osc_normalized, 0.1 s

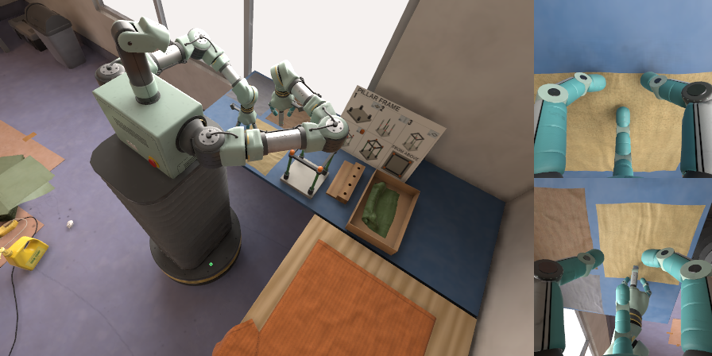R 455 -216 1036, 17 0 -99, -86 49 -15, 48, tips 0 -32 147, 28 16 146, -27 16 146. L 448 -34 815, 0 -1 -100, 86 50 0, 46, tips 0 31 147, 24 -17 146, -28 -16 147. Base. Camera -289 -614 1875, 46 27 -85, 59 -80 7

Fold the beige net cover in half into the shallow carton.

[-0.004, 0.033, -0.064, -0.001, 0.026, 0.001, 0.33, 0.000, 0.000, 0.000, 0.000, 0.000, 0.000, 0.000, 0.000, 0.000, 0.002, 0.041, 0.002, 0.000, 0.000, 0.000, 0.29, 0.000, 0.000, 0.000, 0.006, 0.001, -0.001, 0.000, 0.000, 0.000, 0.000, 0.000, 0.000]
